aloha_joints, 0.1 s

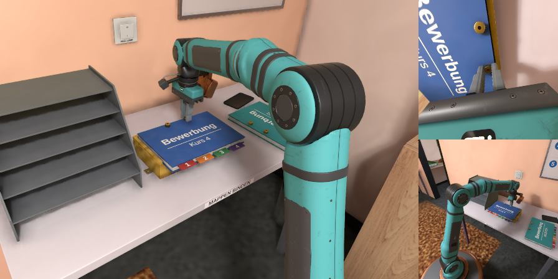R joints 21 15 90 0 75 73, 754 -261 95, 0 0 -100, 100 -6 0, 16. Base. Camera 59 382 641, 56 -62 -56, -70 -71 8
[0.360, 0.259, 1.577, -0.002, 1.301, 1.270, 0.14, 0.000, 0.000, 0.000]

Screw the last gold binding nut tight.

[0.359, 0.259, 1.575, -0.001, 1.305, 1.959, 0.10, 0.000, 0.000, 0.000]
